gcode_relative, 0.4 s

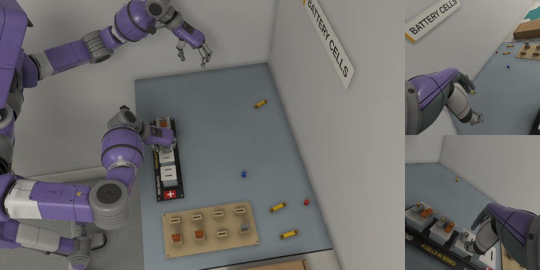R 506 51 110, 1 3 -100, 100 1 1, 19, tips 15 24 124, 15 70 126, 7 44 66, -10 42 58. L 644 271 291, 0 0 -100, -91 42 0, 59, tips 15 -10 124, 24 -84 125, 7 -84 125, -10 -40 66. Base. Camera 573 -674 1179, 5 58 -82, 99 -14 -4

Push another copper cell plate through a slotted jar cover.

T1 G91 G1 X0.5 Y-68.7 Z2.6 A-0.5 B-0.2 C0.0 S19.0
T1 M100 (thumb) -0.1 -1.3 0.0
T1 M100 (index) 0.0 1.4 -1.0
T1 M100 (middle) -1.0 0.0 5.0
T1 M100 (ring) 0.1 -0.8 3.6
T2 G91 G1 X0.0 Y0.0 Z0.0 A0.0 B0.0 C0.0 S58.7
